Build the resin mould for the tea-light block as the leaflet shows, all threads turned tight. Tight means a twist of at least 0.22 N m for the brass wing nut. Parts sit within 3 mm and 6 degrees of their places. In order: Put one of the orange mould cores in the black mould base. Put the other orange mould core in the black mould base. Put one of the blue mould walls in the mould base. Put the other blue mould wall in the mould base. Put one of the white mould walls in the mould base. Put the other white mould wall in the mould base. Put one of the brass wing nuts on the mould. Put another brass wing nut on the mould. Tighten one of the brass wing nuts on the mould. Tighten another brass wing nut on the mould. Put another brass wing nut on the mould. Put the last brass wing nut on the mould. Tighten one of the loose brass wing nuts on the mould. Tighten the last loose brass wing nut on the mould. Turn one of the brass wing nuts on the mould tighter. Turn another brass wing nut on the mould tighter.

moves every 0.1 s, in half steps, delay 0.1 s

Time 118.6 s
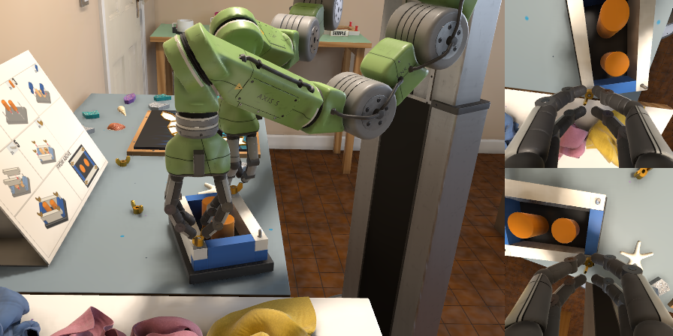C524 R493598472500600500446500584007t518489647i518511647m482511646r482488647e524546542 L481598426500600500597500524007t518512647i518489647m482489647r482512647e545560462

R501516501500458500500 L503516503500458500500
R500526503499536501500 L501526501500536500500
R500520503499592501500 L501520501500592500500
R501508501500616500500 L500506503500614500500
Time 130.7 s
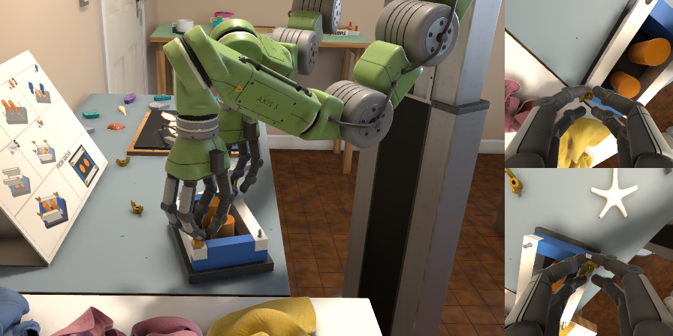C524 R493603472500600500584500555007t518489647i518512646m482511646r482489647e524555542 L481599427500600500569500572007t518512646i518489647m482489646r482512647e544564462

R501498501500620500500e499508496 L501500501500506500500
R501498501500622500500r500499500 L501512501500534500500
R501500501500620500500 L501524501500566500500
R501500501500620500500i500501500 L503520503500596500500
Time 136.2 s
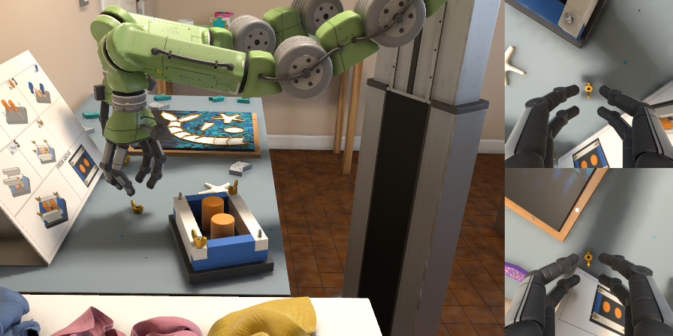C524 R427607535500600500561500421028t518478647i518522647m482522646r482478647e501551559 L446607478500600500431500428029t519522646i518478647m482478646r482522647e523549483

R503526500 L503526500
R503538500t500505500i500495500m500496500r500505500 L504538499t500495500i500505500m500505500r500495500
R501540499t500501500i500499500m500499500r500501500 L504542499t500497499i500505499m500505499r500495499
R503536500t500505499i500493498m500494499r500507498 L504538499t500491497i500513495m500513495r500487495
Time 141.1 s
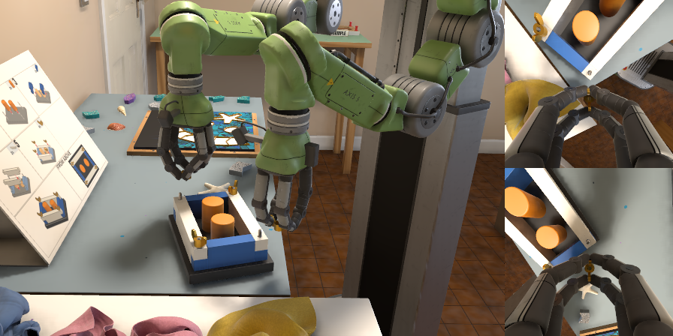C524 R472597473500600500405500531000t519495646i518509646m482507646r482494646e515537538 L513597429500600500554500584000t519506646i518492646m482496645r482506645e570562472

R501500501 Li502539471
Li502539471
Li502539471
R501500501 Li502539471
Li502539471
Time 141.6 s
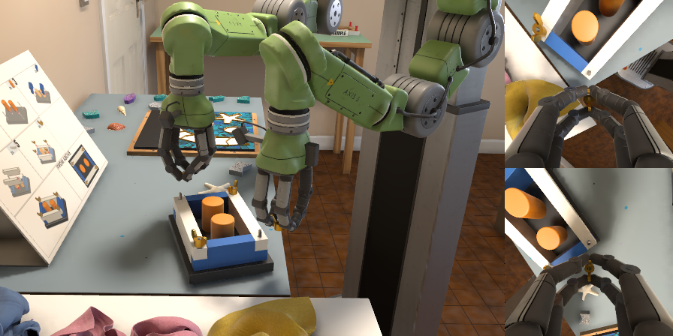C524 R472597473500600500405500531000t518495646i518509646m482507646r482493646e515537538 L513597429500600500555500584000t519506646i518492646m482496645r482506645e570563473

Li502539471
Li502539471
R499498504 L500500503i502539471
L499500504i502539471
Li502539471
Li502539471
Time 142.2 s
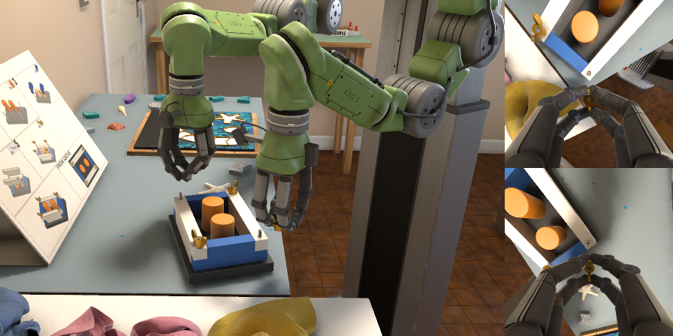C524 R472597473500600500405500531000t518495646i518509646m482507646r482493646e515537538 L513597429500600500555500584000t519506646i518492646m482496645r482506645e570563473

R501498504 Li502539471
Li502539471
R500500492 L493498507i502539471
R494500472 L476500519i502539471e486496497
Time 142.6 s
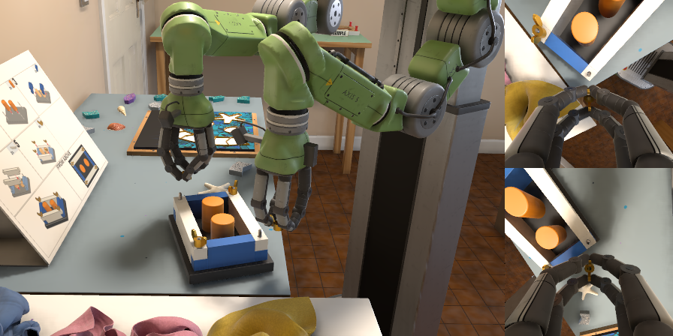C524 R472597473500600500405500531000t518495646i518509646m482507646r482493646e515537538 L513597429500600500555500584000t519506646i518492646m482496645r482506645e570563473

R489502462 L467502523i502539471e483494498
R489504465 L469506520i502539471e484494499
R492506476t500522487i500465477m500469480r500531480 L482506513501500501500i502539471e490498499
R498504490t500523486i500464475m500467478r500533478 L492504509i502539471e496498499
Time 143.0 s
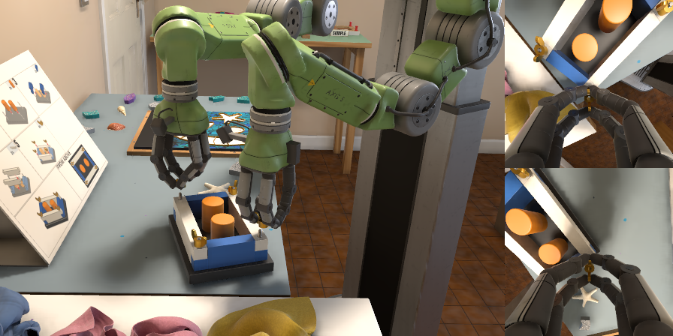C524 R470598466500600500405500531000t518495646i518509646m482507646r482493646e512536532 L506598433500600500555500584000t519506646i518492646m482496645r482506645e567562473

R501504499 Li502539471
L501500504i502539471
Li502539471
R500500503 Li502539471
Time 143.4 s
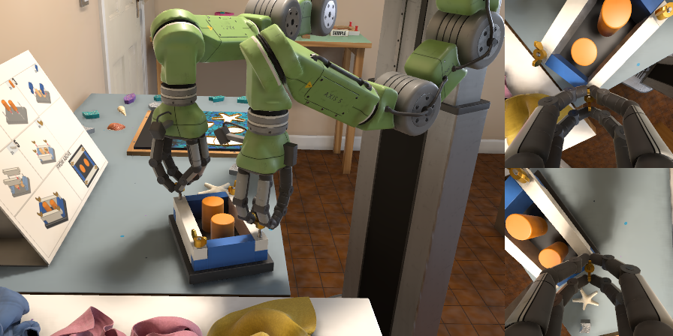C524 R469599465500600500405500531000t519495646i518508646m482507646r482494646e511536530 L506599434500600500555500584000t519506646i518492646m482496645r482506645e567562473

Li502539471
Li502539471
Li502539471
R503500503 Li502539471
R503504503e499502499 L503498500i502539471e500492500
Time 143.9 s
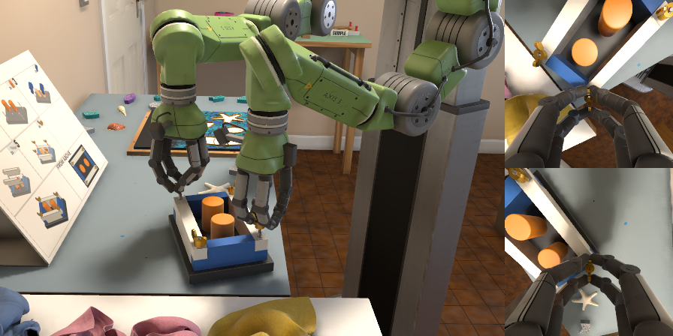C524 R469599465500600500405500531000t519495646i518508646m482507646r482494646e511536530 L506599433500600500555500584000t519506646i518492646m482496645r482506645e567562473

R501508501e499504499 L501500499t498474484i502539471e500490500
R500508503 L500504500i502539471
R500508503 L501508501i502539471
R501508501 L500508503i502539471
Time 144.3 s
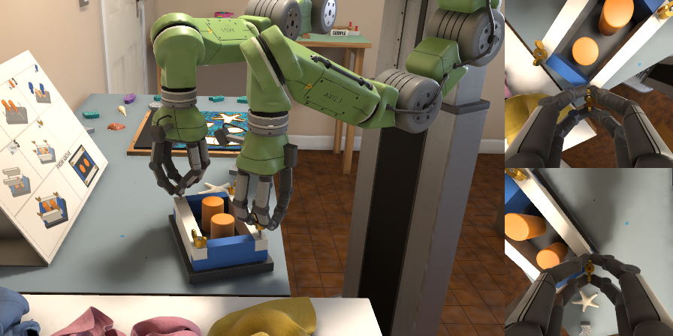C524 R469601465500600500405500531000t519495646i518508646m482507646r482494646e511537530 L506600433500600500555500584000t519506646i518492646m482496645r482506645e568561473

R501508501t499521488i500467479m500470481r500530481 L501508504i502539471
R501506501t499519489i500469481m500472483r500527483 L503508503i502539471
R500504503 L501506501i502539471
L501506501i502539471
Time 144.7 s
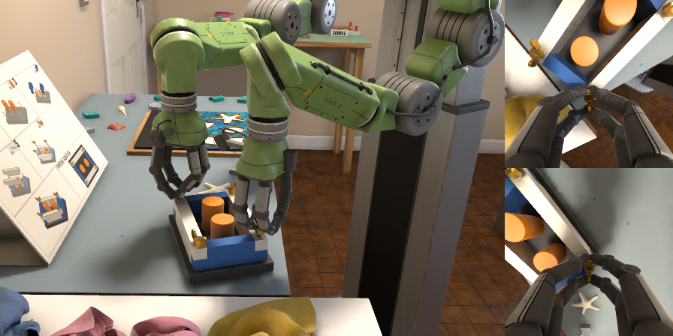C524 R469603465500600500405500531000t518495646i518508646m482507646r482493646e511538530 L506602433500600500555500584000t519506646i518492646m482496645r482506645e568562473

L500506503i502539471
Rt500522487i500465477m500469479r500532479 Li503539471
Rt500524486i500463475m500467477r500534477 Li503539471
R500498503t500525485i500462473m500465476r500535476 L500498503i503539471
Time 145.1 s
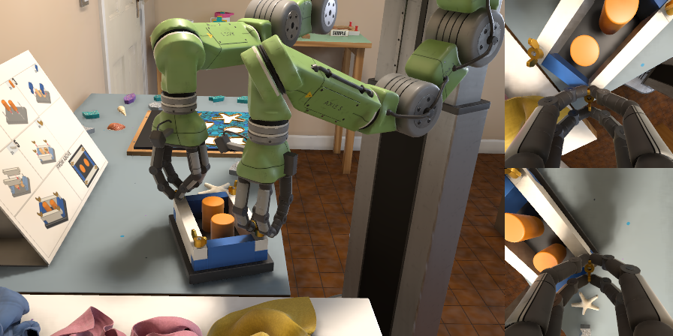C524 R469603465500600500405500531000t518495646i518508646m482507646r482493646e511538530 L506603433499600500555500584000t519506646i518493646m482496645r482506645e568563473

Li503539471
Li503539471
Li503539471
Li503539471
Li503539471
R499498501500526500500t500513493i500479489m500481490r500520490 L500500503499524499500t499486493i502522488m500520489r500479489
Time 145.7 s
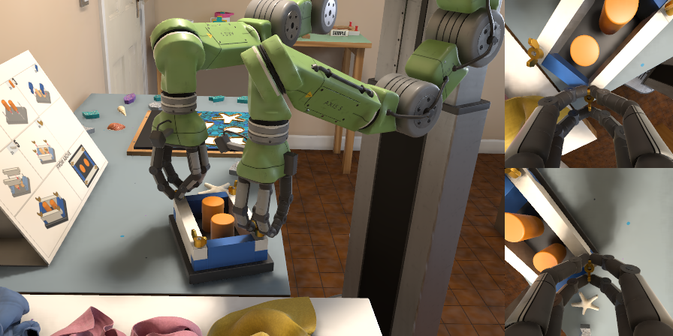C524 R469603465500600500405500531000t519495646i518508646m482506646r482493646e511538530 L506603433499600501555500584000t519506646i518493646m482496645r482506645e568563473

R499498501500570500500t500501500i500499500m500499500r500501500 L497498503497570497500t500499500i500501500m500501500r500499500
R499498501500606500500t500499500i500501500m500501500r500499500 L497498506499604496500t500501500i500499500m500499500r500501500
R499498501500618500500t500499500i500502500m500501500r500499500 L496498507500618497500t500502500m500499500
R499498501500620500500t500499499i500502499m500501499r500499499 L495498509501620499500t500503500i500500499m500499499r500500499
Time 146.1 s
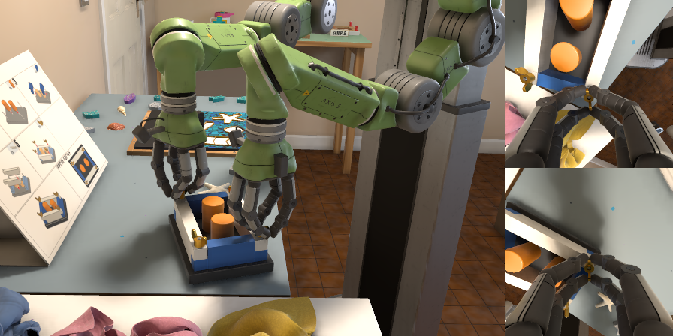C524 R469602465500600500434500575002t519492647i518510647m482509647r482492647e511539530 L505602433501600499589500546002t519507646i518489647m482495646r482509647e568561473

R497496503500620500500t500499499i500502499m500501499r500498499 L496498510501620499500m500499499r500500499
R499496504497618500500t500499499i500501500r500498500 L497498511500620500500
R500498503499620501500i500500501r500499500 L500498508500620500500i500503499m500499500r500498498
R503498503500620500500e499512496 L502498507501618499500r500497498e501476501
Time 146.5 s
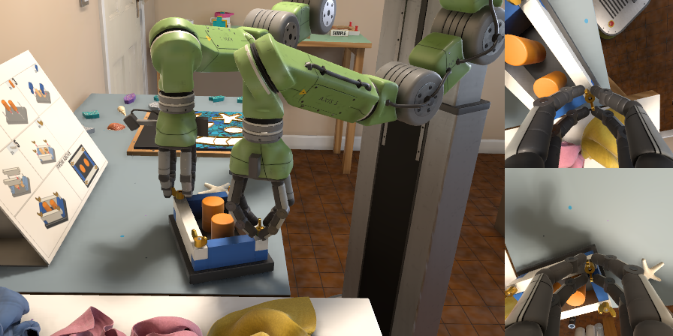C524 R469602465500600500513500599006t519490647i518512646m482513647r482490646e511543530 L504602433501600499593499463007t519509646i518487647m482494645r482512647e568557474

R501498501500620500500i500499500m500497498 L503498506501618499500i500504498r500495497
R501498501500618500500m500496498 L501498504501620499500i500505498
R503498503500618500500t500502499m500495498 L503500503500620500500i500506498r500495498
R501498501499620499500 L503498503500620500500i500506498r500495498
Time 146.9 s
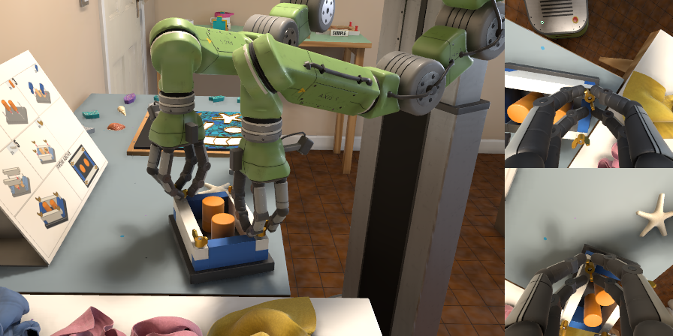C524 R469602465500600500583500556005t519490646i518511646m482513646r482490646e511546530 L504602434501600500534499406007t519509646i518487647m482493645r482511646e569553474

R501498501500620500500m500495498 L503498503500620500500
R501498501500620500500m500495498 L503498500501620499500i500507497
R501498501500620500500m500494498 L501498499501620499500
R501498501500620500500 L501498499500618500500i500508497r500496499
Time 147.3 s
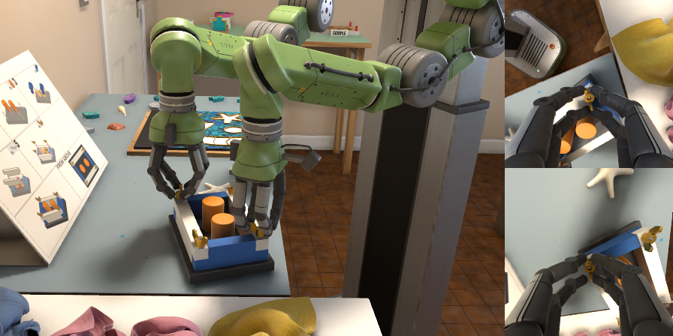C524 R469602465500600500596500474005t519490646i518511646m482512646r482490646e511549529 L504602434501600500451501413006t519509646i518487647m482493645r482509645e569550475

R500498500500620500500 L501496499500618500500
R500498500500620500500m500495499 L501496496500618500500i500509497
R499500501500618500500m500495499 L501498496500618500500
R500500503500618500500 L500498497501620501500i500509497e500496500
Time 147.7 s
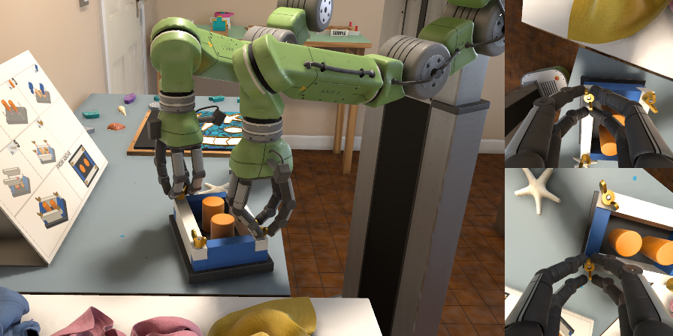C524 R469602465500600500543500410004t519490646i518511646m482510646r482490646e510552529 L505603434502600500402501478006t519509646i518488646m482493645r482508645e569546475

R500500503500620500500t500501500e500508500 L500498500501620501500r500498499e499506499
R503490503500586500500m500497499 L500488503500584500500
R501472501500524500500m500498499 L499470501500524500500
R500470503500458500500t500502500 L497466503499460501500
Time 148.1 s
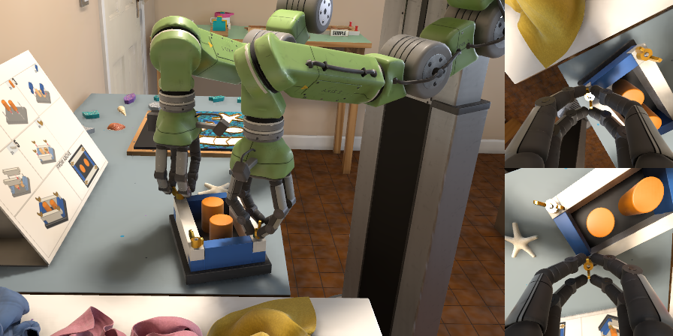C524 R469601465500600500477500403005t519490646i518511646m482508646r482490646e510553528 L505601434501600500410501544004t519509646i518490646m482493645r482507645e570546475

R500482503500410500500t500502500m500500499 L497478503499410501500r500501501
R503494503500384500500t500498500m500503501r500499500 L501494504500384500500t500501500i500498501m500498501r500502501
R501498501500376500500m500504502r500499501 L501498501500374500500i500495502m500497501r500503501
R501500501500374500500i500501500 L501498501497374500500t499501500i500494502m500497501r500503501
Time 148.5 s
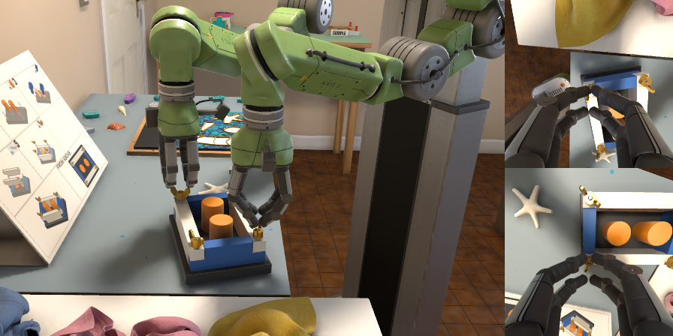C524 R469598465500600500540500408004t519490646i518511646m482509645r482490646e510551528 L504598434501600500402501482000t519510646i518494645m482492645r482508646e569547474

R501500501500374500500 L501500501497374500500
R501498501500376500500 L500498503499376501500m500498501
R501498504500376500500m500501500 L500498503500376500500t500501500
R501498504500374500500 L501498501500374500500
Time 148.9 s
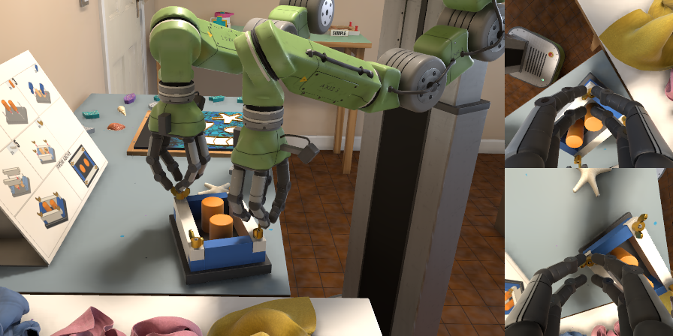C524 R469598465500600500597500474007t519489646i518512646m482511646r482489647e510548529 L504598434501600499453500412006t518511646i518489646m482489646r482511646e568552474

R500498503499374501500 L501500501500374500500
R501498501500374500500 L501500501499374501500
R501498501500374500500e500478500 L501498501499376501500
R501498501500374500500e499486499 L501498504500376500500e496508499
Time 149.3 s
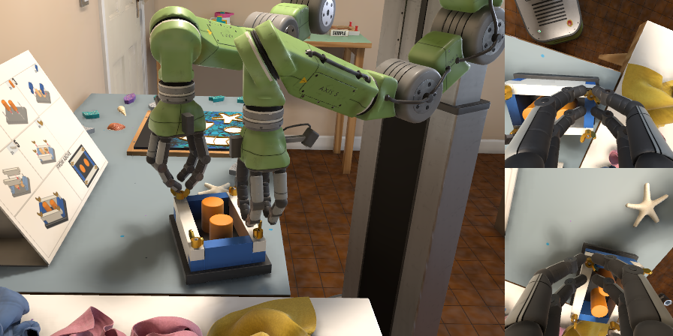C524 R469598465500600500580500560007t519489646i518512646m482512646r482489647e511545529 L504598434501600499540499408007t518512646i518489646m482489647r482511646e567556473

R501498501499376501500e501478501 L500498503500374500500
R500498503499376501500 L500498503500374500500
R501498504500374500500 L501498501497374500500
R500500503500374500500 L501500501497376500500
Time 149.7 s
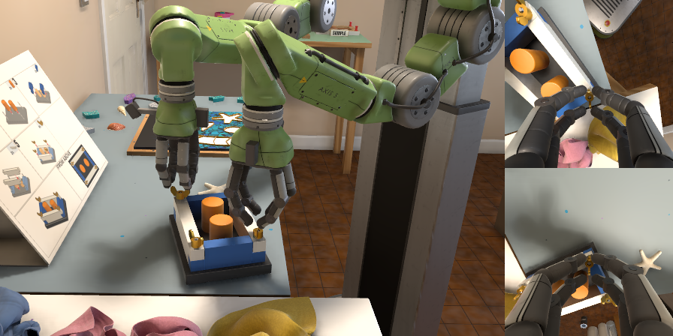C524 R469598465500600500504500600007t519489646i518512646m482512646r482489647e511540530 L504598434501600500597499474007t518512646i518489646m482489647r482511646e566558473

R501498501500374500500 L501500501499376501500
R501500501499376501500 L501500501499376501500
R501500501499376501500 L501500501500374500500
R501510501500418500500 L501508501500420500500
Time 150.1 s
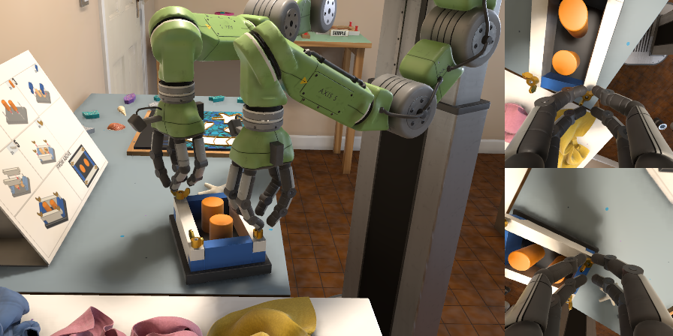C524 R469598465500600500424500565007t519489646i518512646m482512646r482489647e511537530 L504598434501600499580500559007t518512646i518489646m482489647r482511646e565563472

R500524503500498500500 L503524503500500500500
R500526503500568500500 L503526503500568500500
R501514501500608500500 L500514503500606500500
R501502501500622500500r500499500 L500504503501622499500
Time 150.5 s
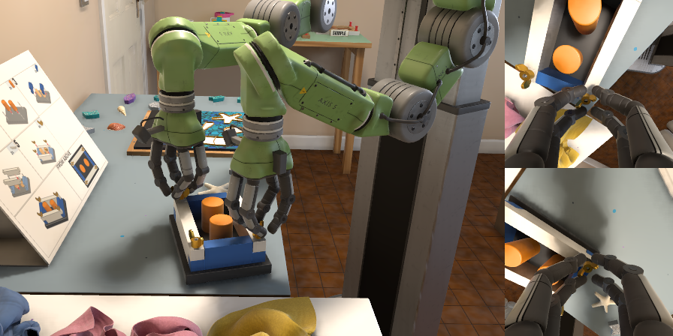C524 R469602465500600500429500571007t519489646i518512646m482512646r482490647e511538530 L505602434501600499585499553007t518512646i518489646m482490646r482511646e566565472

R500500503500624500500 L500500503501626499500
R500500503499626501500 L500500503503626500500
R499500501499626501500 L499500504503628500500m500497500
R500500503500626500500r500497501 L500500503500628500500m500496501
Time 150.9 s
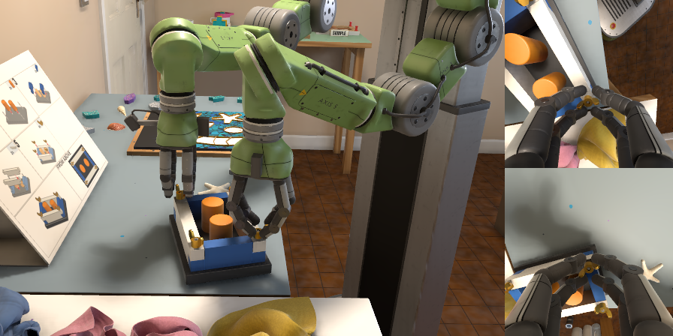C524 R469602465500600500511500599007t519489646i518512646m482512646r482490646e511542530 L505602434501600500595499468007t518512646i518489646m482491646r482511646e567562473

R499498501500626500500r500496501 L501500504500626500500
R500500503500626500500 L501498504501626499500m500495501
R500498503500626500500r500496501 L501498504501626499500m500496501
R500498503499626499500 L501498504500626500500m500496501
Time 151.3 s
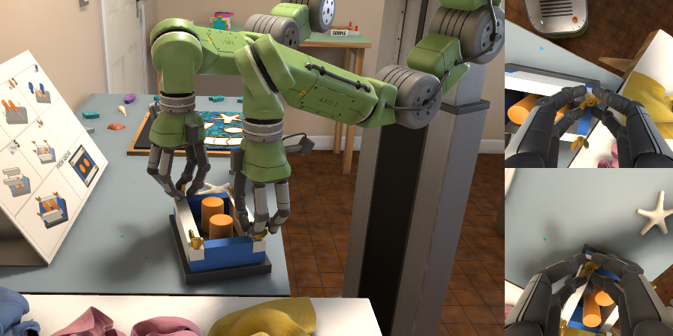C524 R469602465500600500585500553007t519489646i518512646m482512646r482489646e511546530 L504602434501600500533499406007t518512646i518489646m482489646r482511646e568559473

R500500503499626499500r500497501 L501498504500626500500
R501500504500624500500 L501498504500624500500m500498501
R501498501500626500500 L500498503500626500500m500501500
R501490501500580500500 L499490501500582500500m500502500
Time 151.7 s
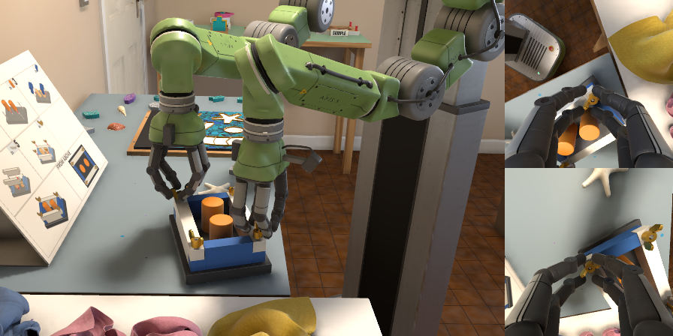C524 R469602465500600500595500467007t519489646i518512646m482512646r482487647e511549529 L505602434501600499447500415007t519512646i518489646m482486647r482511646e569555474

R500476503500502500500 L497476503500502500500
R499470501500432500500r500501500 L497470503500432500500t499500501m500502500
R500480503500394500500 L500478503499394501500
R503492503500378500500r500502499 L503492503499378501500
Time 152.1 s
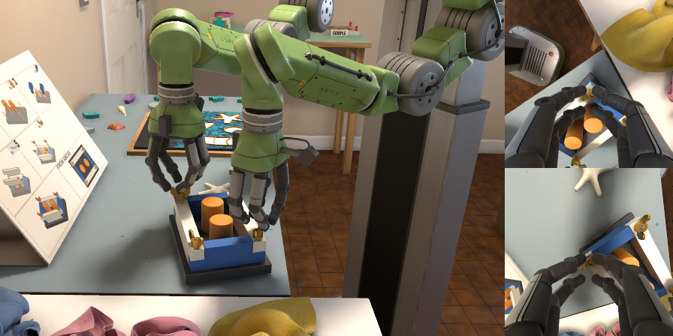C524 R468598465500600500597500475007t519489646i518512646m482512646r482487647e510548529 L504599434501600500453500412007t518512647i518489646m482488647r482511646e568553474

R503498503500374500500 L501496501500374500500
R501498501500376500500 L501498501500376500500t501500499
R501500501500376500500 L500498500500374500500
R500500503500374500500 L501500501499374501500
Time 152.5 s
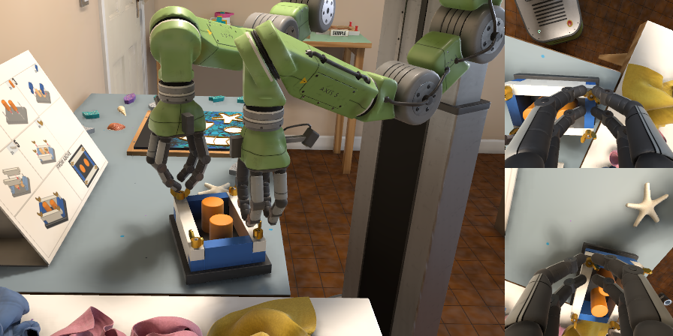C524 R469598465500600500581500559007t519489646i518512646m482512646r482488646e510545529 L505598434501600500540499408007t518511647i518489646m482488647r482511646e567557473

R500498503499374501500 L501498501497374500500
R501498501499376501500 L501498501499376499500
R503498503499374501500 L500498503500376500500
R503498503500374500500 L500498503499376501500
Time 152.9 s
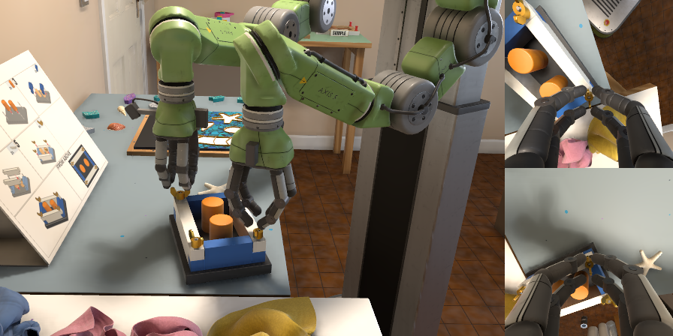C524 R469598465500600500504500600007t519489646i518512646m482512646r482488646e511542530 L504598434501600499597499474007t519512646i518489646m482488647r482511646e566561473

R500498503501374501500 L501498501499374501500
R500500503500376500500 L501500501499376501500
R501502501500376500500 L503502503500376500500
R501502501499400501500 L503502503500402500500
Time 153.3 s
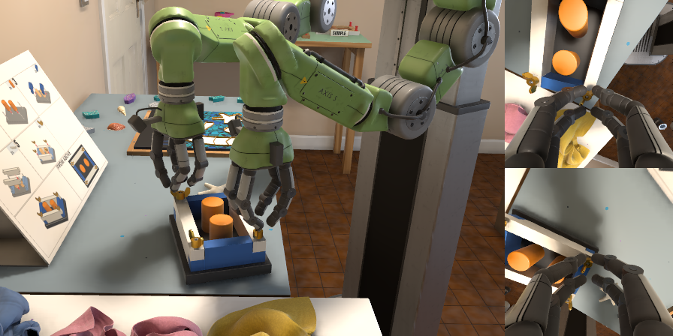C524 R469598465500600500424500566007t519489646i518512646m482512646r482488646e511538530 L504598434501600499581500559007t519512646i518489646m482488647r482511646e565563472

R501500501499448501500 L501500501499448501500
hold
hold
hold
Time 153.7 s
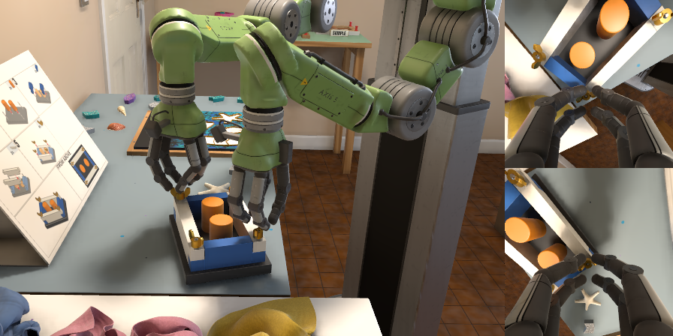C524 R469599465500600500407500536007t519489646i518512646m482512646r482488646e511537530 L504599434501600499556500583007t519512646i518489646m482488647r482511646e565564472

R501498501500492500500 L501498501500478500500
R503500503501490499500 L500500500500464500500
R503512503501520499500 L500514497500498500500
R503526503500560500500 L499526496501550501500
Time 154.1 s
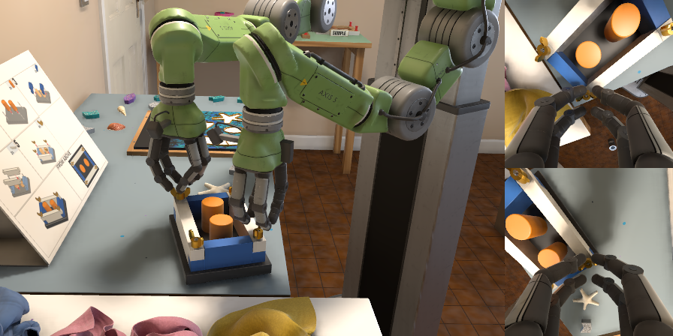C524 R469599465500600500406500533007t519489646i518512646m482512646r482488646e511537530 L504599434501600499544500590007t519512646i518489646m482488647r482511646e565564472

R501522501500592500500 L499520496501588501500
R501508501500606500500 L499506499500604500500
R501500501499612501500 L500498500500610500500
R501500501499614501500r500500501 L500498503500610500500
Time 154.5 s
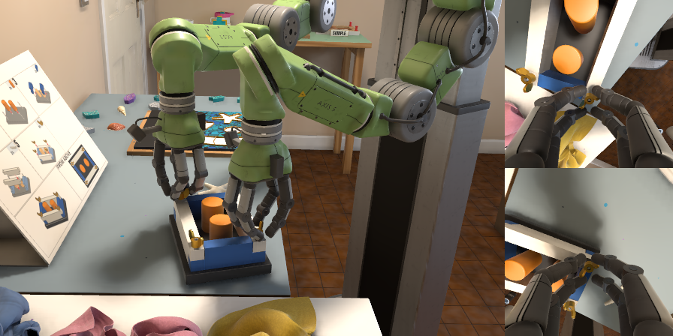C524 R469602465500600500446500584007t519489646i518512646m482512646r482489646e511541530 L504602433501600500588500547007t519512646i518489646m482490647r482511646e565564472

R501500501500614500500 L500498503500610500500m500498500
R500498503500614500500r500499501 L500500503500610500500
R500500503500614500500 L501500501500610500500
R501500501500614500500 L501498501500610500500t499500500
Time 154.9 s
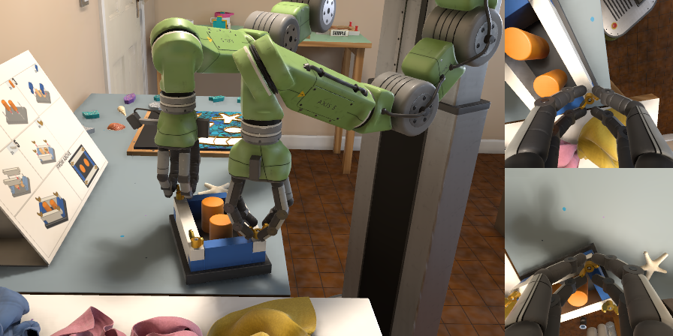C524 R469602465500600500524500597007t519489646i518512646m482512646r482489647e511544530 L504603433500600500595500470007t519512646i518489646m482490646r482511646e566562472

R501500501500614500500 L501498501500610500500t499500501m500498501
R501500501500614500500r500498500 L500498503500610500500
R501500501500614500500i500499500 L501498501500610500500
R501498501500614500500 L501500501500610500500m500499500
